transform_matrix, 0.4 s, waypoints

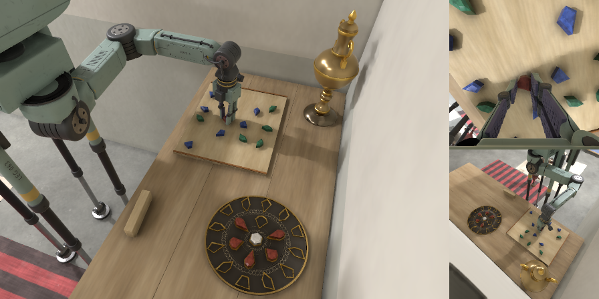R 523 393 34, 0 0 -100, 98 -22 0, 25. Base. Camera 862 -341 794, -28 59 -76, 90 43 0
matrix: 0.218 0.976 0.000 0.523 0.976 -0.218 0.000 0.393 0.000 0.000 -1.000 0.034; gripper: 0.025
base: 0.000 0.000 0.000

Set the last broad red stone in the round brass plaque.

matrix: 0.218 0.976 0.001 0.525 0.976 -0.218 0.000 0.390 0.001 0.001 -1.000 0.060; gripper: 0.000
